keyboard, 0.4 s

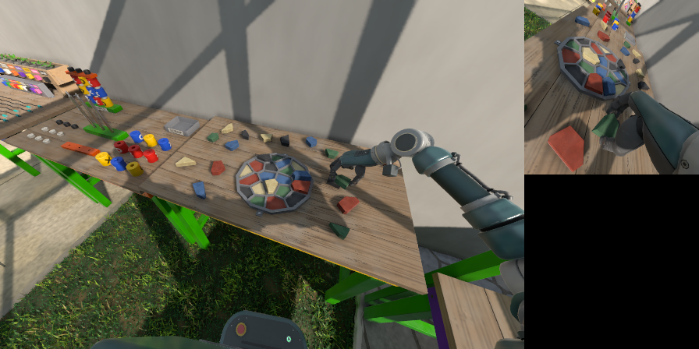R 287 474 405, 1 100 0, -81 1 59, 42, tips 15 19 124, 25 75 125, 6 77 125, -10 42 57, -21 41 52. Base. Camera 552, 0 74 67, 100 0 0

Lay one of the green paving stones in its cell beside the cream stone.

> a112 r1 s17 q12 x14 thumb -1 -2 1 ring 1 1 0
